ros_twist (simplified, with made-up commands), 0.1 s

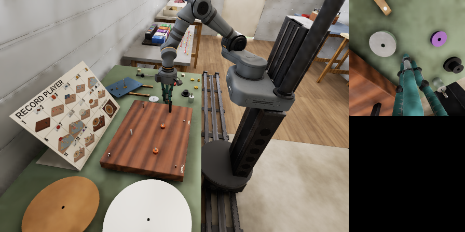R 483 24 17, 0 0 -100, 10 -100 0, 20. Base. Camera 370 890 651, 5 -75 -66, -99 -12 6

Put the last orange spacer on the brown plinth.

twist: {linear: {x: 0.023, y: 0.055, z: 0.140}, angular: {x: 0.00, y: 0.00, z: 0.00}}
gripper: {position: 0.000}
cmd_vel: {linear: {x: 0.000, y: 0.000}, angular: {z: 0.00}}
